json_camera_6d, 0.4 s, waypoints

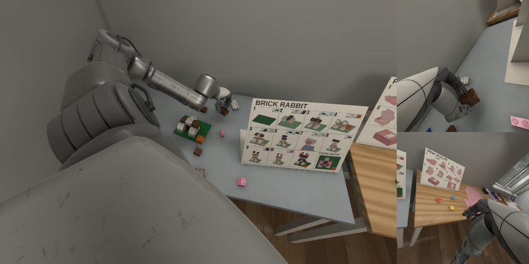R 657 298 292, 0 57 82, 83 -46 32, 104, tips 9 -10 133, 25 112 135, 7 113 135, -11 113 131. L 119 -118 920, 0 57 82, -72 57 -39, 25, tips 15 -31 134, 25 -72 135, 8 -72 135, -11 -46 60. Base. Head 55 55. Camera 767, 0 -57 -82
{"right": {"position": [0.657, 0.298, 0.292], "rotation": [-0.558, -0.680, 0.476, 0.830, -0.458, 0.318], "gripper": 0.104, "thumb": [0.009, -0.010, 0.133], "index": [0.025, 0.112, 0.135], "middle": [0.007, 0.113, 0.135], "ring": [-0.011, 0.113, 0.131]}, "left": {"position": [0.119, -0.118, 0.920], "rotation": [0.691, 0.596, -0.410, -0.723, 0.569, -0.391], "gripper": 0.025, "thumb": [0.015, -0.031, 0.134], "index": [0.025, -0.072, 0.135], "middle": [0.008, -0.072, 0.135], "ring": [-0.011, -0.046, 0.060]}, "base": [0.000, 0.000, 0.000], "head": [0.959, 0.961]}

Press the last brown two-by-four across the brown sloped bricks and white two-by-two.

{"right": {"position": [0.657, 0.299, 0.292], "rotation": [-0.558, -0.681, 0.475, 0.830, -0.459, 0.318], "gripper": 0.104, "thumb": [0.009, -0.010, 0.133], "index": [0.025, 0.112, 0.135], "middle": [0.007, 0.113, 0.135], "ring": [-0.011, 0.113, 0.131]}, "left": {"position": [0.057, -0.086, 0.867], "rotation": [0.823, 0.463, -0.329, -0.568, 0.674, -0.472], "gripper": 0.010, "thumb": [0.020, -0.073, 0.113], "index": [0.023, -0.051, 0.127], "middle": [0.006, -0.050, 0.125], "ring": [-0.011, -0.045, 0.061]}, "base": [0.000, 0.000, 0.000], "head": [0.958, 0.961]}
